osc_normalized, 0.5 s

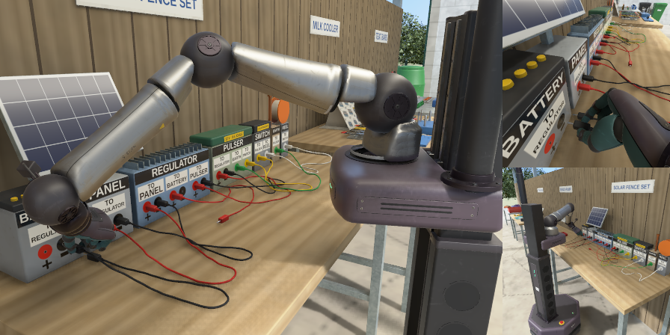R 654 162 57, 53 -20 -82, -36 -93 0, 1, tips 15 35 124, 16 59 125, 7 44 64, -10 42 57, -22 41 52. Base. Camera 174 799 425, 18 -94 -27, -98 -19 0

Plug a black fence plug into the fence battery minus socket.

[0.077, -0.016, 0.001, 0.012, 0.027, -0.028, 1.00, 0.000, 0.000, 0.000, 0.000, 0.000, 0.000, 0.001, 0.007, -0.005, 0.002, 0.011, -0.004, -0.004, 0.011, -0.010, 0.000, 0.000, 0.000]
